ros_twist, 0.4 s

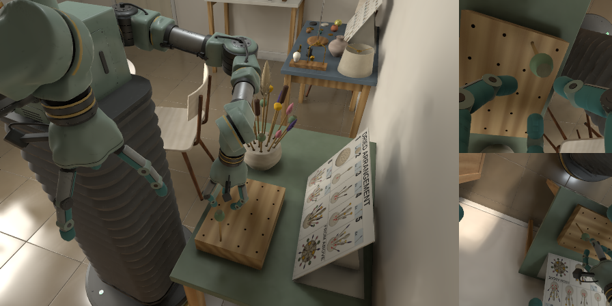R 431 -284 497, 0 0 -100, 0 100 0, 142, tips 0 -82 147, 71 41 147, -71 41 147. L 484 -17 220, -14 -5 -99, -59 -80 12, 42, tips 0 29 147, 25 -14 147, -25 -15 146. Base. Camera 761 -485 862, -36 66 -66, 89 45 -4

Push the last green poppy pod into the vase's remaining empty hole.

right_twist: {linear: {x: 0.000, y: 0.000, z: 0.000}, angular: {x: 0.00, y: 0.00, z: 0.00}}
right_gripper: {position: 0.142}
right_thumb: {thumb_x: 0.000, thumb_y: 0.000, thumb_z: 0.000}
right_index: {index_x: 0.000, index_y: 0.000, index_z: 0.000}
right_middle: {middle_x: 0.000, middle_y: 0.000, middle_z: 0.000}
left_twist: {linear: {x: -0.010, y: -0.031, z: -0.012}, angular: {x: -0.03, y: -0.02, z: -0.12}}
left_gripper: {position: 0.042}
left_thumb: {thumb_x: 0.000, thumb_y: 0.000, thumb_z: 0.000}
left_index: {index_x: 0.000, index_y: 0.000, index_z: 0.000}
left_middle: {middle_x: 0.000, middle_y: 0.000, middle_z: 0.000}
cmd_vel: {linear: {x: 0.000, y: 0.000}, angular: {z: 0.000}}
